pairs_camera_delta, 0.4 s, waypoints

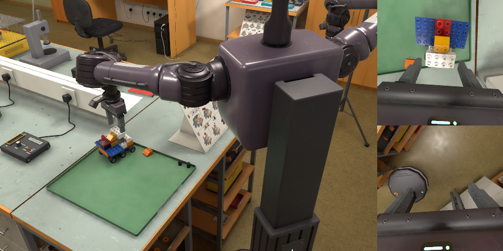R 579 -245 1496, 3 82 57, 95 -20 25, 110. L -295 0 1469, 2 82 58, -69 -40 59, 71. Base. Camera 970, -3 -82 -57

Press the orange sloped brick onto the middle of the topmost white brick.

L: position x=+49 y=-12 z=-20 rotation rx=-0.1 ry=+0.0 rz=-0.5 grip=-30 | base forward=+0 left=+0 turn_left=+0.0
